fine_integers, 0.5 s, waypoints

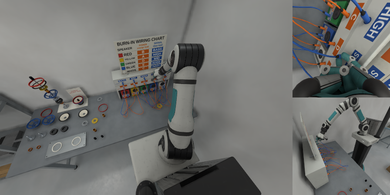R 707 -178 256, 58 8 -81, 74 -47 48, 28, tips 0 45 54, -14 7 63, 9 -2 138, -11 4 140, 15 1 66. Base. Camera 13 161 919, 57 -20 -80, -33 -94 0
70651,-17756,25560,23566,14614,8242,2822,0,4500,5392,-1371,747,6330,926,-200,13790,-1120,392,13984,1455,91,6637,0,0,0

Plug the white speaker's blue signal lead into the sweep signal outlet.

70650,-17712,25571,23563,14615,8251,3734,0,4010,6890,588,-214,2361,1464,1513,14365,-1598,1799,14236,-467,479,1955,48,36,-1
